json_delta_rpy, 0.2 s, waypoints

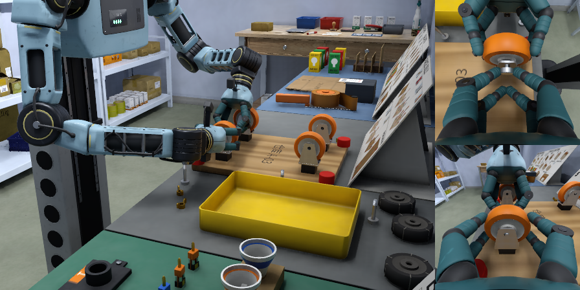R 374 26 928, 1 98 -21, 100 -1 0, 62, tips 18 -39 131, 19 39 131, -19 39 131, -19 -39 131. L 373 80 918, -1 -60 -80, -100 1 0, 16, tips 19 15 131, 19 -17 131, -19 -8 130, -19 4 130. Base. Camera 791 -1053 1316, -35 87 -34, 93 37 -1

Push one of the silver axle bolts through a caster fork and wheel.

{"right": {"position": {"x": 0.3, "y": 0.1, "z": 0.0}, "grip": 0.42, "thumb": {"thumb_x": -0.1, "thumb_y": 5.3, "thumb_z": -0.4}, "index": {"index_x": 0.0, "index_y": -8.4, "index_z": -0.7}, "middle": {"middle_x": 0.0, "middle_y": -9.5, "middle_z": -0.9}, "ring": {"ring_x": 0.0, "ring_y": 10.3, "ring_z": -0.8}}, "left": {"position": {"x": 0.3, "y": -2.7, "z": 0.4}, "rotation": {"roll": 0.5, "pitch": 0.0, "yaw": -0.1}, "grip": 0.01, "thumb": {"thumb_x": 0.0, "thumb_y": -6.0, "thumb_z": -1.9}, "index": {"index_x": 0.0, "index_y": 9.4, "index_z": -3.8}, "middle": {"middle_x": 0.0, "middle_y": 7.4, "middle_z": -2.9}, "ring": {"ring_x": 0.0, "ring_y": -8.0, "ring_z": -3.6}}, "base": {"forward": -0.5, "left": -0.2, "turn_left": 0.0}}
